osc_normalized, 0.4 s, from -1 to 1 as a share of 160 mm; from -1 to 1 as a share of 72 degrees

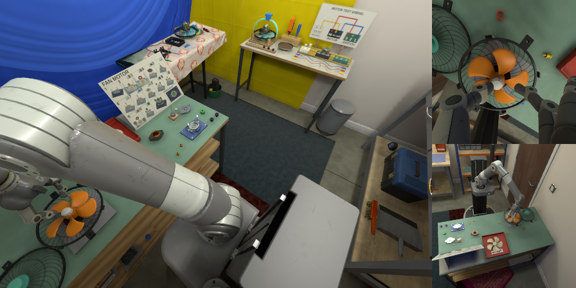R 553 324 161, 0 0 -100, 62 -79 0, 43, tips 0 -34 176, 30 124 158, 0 32 178, -30 124 157. Base. Camera -13 101 777, 37 -46 -81, -78 -63 0

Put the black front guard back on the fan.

[-0.051, 0.155, 0.138, 0.001, -0.001, 0.092, 0.26, 0.000, -0.040, -0.003, 0.000, 0.000, 0.000, 0.000, 0.040, -0.001, 0.000, 0.000, 0.000, 0.000, 0.000, 0.000]
